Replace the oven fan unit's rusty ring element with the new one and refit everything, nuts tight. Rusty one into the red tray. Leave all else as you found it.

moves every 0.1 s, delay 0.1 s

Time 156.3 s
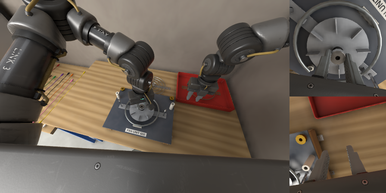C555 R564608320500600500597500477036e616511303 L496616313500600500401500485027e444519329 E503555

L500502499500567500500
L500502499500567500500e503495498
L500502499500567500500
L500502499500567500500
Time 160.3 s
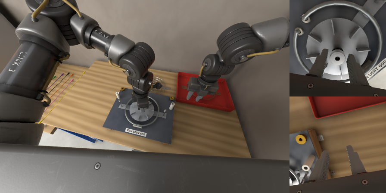C555 R564608320500600500597500477036e616511303 L496617312500600501528501404039e444523330 E503555

L500500500500459500500
L500500499500482500500
hold
hold
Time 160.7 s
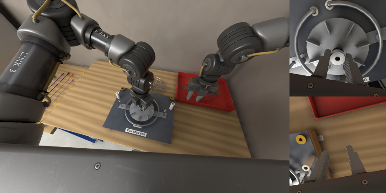C555 R564608320500600500597500477036e616511303 L496616313499600501570501428029e444524331 E503555

L500500499500500500494
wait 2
L500500499500525500500
L500500499500550500500e500495499
L500500499500565500500
L500500499500566500500
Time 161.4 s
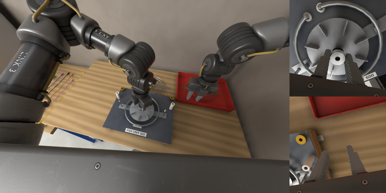C555 R564608320500600500597500477036e616511303 L496617312500600501545501411029e444523330 E503555

L500500500500566500500e500494498
L500500500500565500500
L500500500500566500500
L500500500500566500500
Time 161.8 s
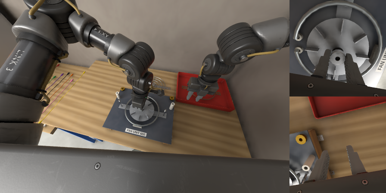C555 R564608320500600500597500477036e616511303 L496616313500600500459500409029e444521330 E503555

L500500500500565500500e502494498
L500500500500565500500
L500500500500566500500
L500500500500566500500
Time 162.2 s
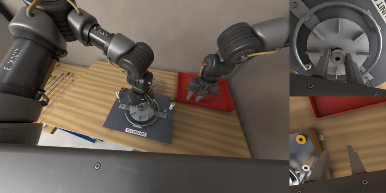C555 R564608320500600500597500477036e616511303 L496617312501600500403500475029e444520329 E503555

L500500500501566500500e504493497
L500500500501566500500
L500500500501566500500
L500500500500565500500
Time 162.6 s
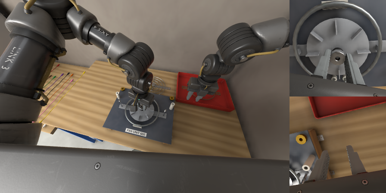C555 R564608320500600500597500477036e616511303 L496617312500600500420500560029e445518329 E503555

L501500500500566500500e504493497
L501500500500566500500
L501500500500566500500
L501500500500566500500
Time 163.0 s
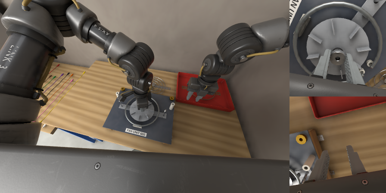C555 R564608320500600500597500477036e616511303 L496617313500600500495501600029e446516328 E503555

L501500500500567500500e504494497
L501500499501567500500
L500500499501566500500
L500500499500561500510
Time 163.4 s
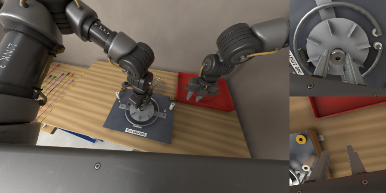C555 R564608320500600500597500477036e616511303 L496617313500600500575500566029e447514327 E503555

L500500499500542500500
hold
L500500499500504500500
L500500500500496500500e501498499
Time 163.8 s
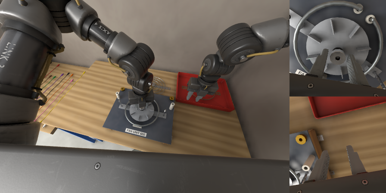C555 R564608320500600500597500477036e616511303 L496617312500600500599500514039e447513326 E503555

L500500501500475500500e500499499
L500500501500452500500
L500499500500437500500
L500500499500434500500
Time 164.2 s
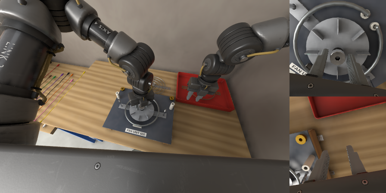C555 R564608320500600500597500477036e616511303 L496617313500600500591500543039e447513326 E503555

L500500499500434500500e497504503
L500500500500434499500
L500500500500434500500
L499500500500434500500e498505502
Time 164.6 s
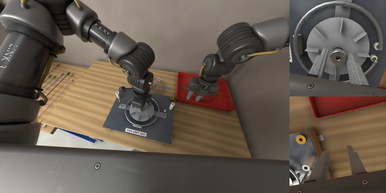C555 R564608320500600500597500477036e616511303 L496617312500600500524500597039e446515327 E503555

L500500500500435500500
L500500500500434500500
L500500500500434500500e498505502
L500500500500434500500
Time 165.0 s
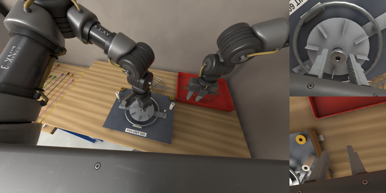C555 R564608320500600500597500477036e616511303 L496617312500600500440500580039e445518329 E503555

L500500500500434500500
L500500499500434500500e500504501
L500500500500435500500
L500500500500435500500
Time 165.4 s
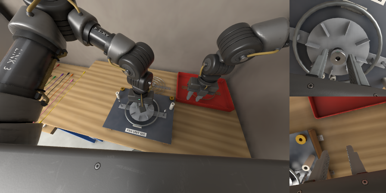C555 R564608320500600500597500477036e616511303 L496617312500600499400500503039e444520329 E503555

L500500500500434500500
L500500500500434500500e500503501
L499500500500435500500
L499500499500435500500
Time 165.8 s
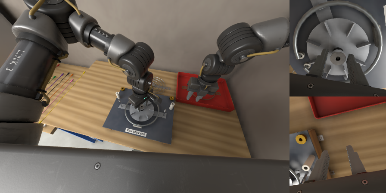C555 R564608320500600500597500477036e616511303 L496617313500600500435500424039e444521330 E503555

L500500499500435500500
L500500500500434500500e500503501
L500500501500433500500
L500500500500439500485
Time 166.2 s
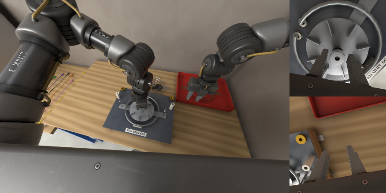C555 R564608320500600500597500477036e616511303 L496617312500600500518500402039e444523331 E503555

L500500499500460500500
L500499499500482500500
hold
hold
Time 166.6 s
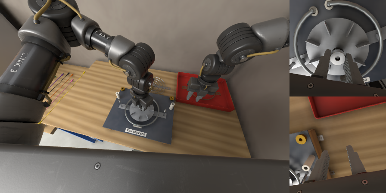C555 R564608320500600500597500477036e616511303 L496617312500600501569501428028e444525331 E503555

L500500500500500500495
hold
hold
L500500500500525500500
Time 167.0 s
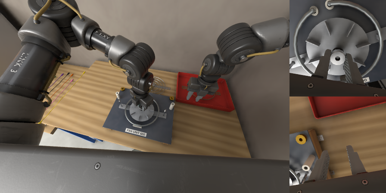C555 R564608320500600500597500477036e616511303 L496617313500600500569501428028e444525331 E503555

L500500500500549500500e501494498
L500500500500564500500
L500500500500566500500
L500500500500565500500
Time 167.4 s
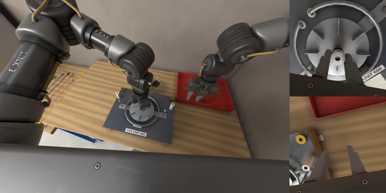C555 R564608320500600500597500477036e616511303 L496617313500600500524500403027e444523331 E503555

L500500500500566500500e502494498
L500500500500566500500
L500500500500567500500
L500500500500566500500
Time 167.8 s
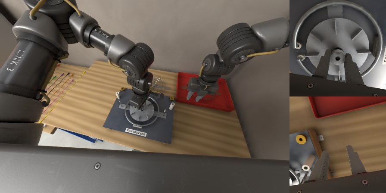C555 R564608320500600500597500477036e616511303 L496617313500600500440500420027e444522330 E503555

L500500500500566500500e503493497
L500500500501566500500
L500500500501566500500
L500500500500566500500
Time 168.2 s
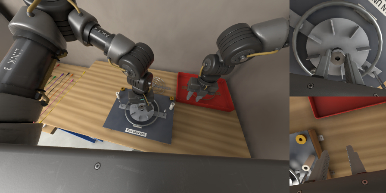C555 R564608320500600500597500477036e616511303 L496617313500600500400500496027e445519329 E503555

L500500500500566500500
L500500500500566500500e504493497
L500500500500566500500
L500500500500565500500
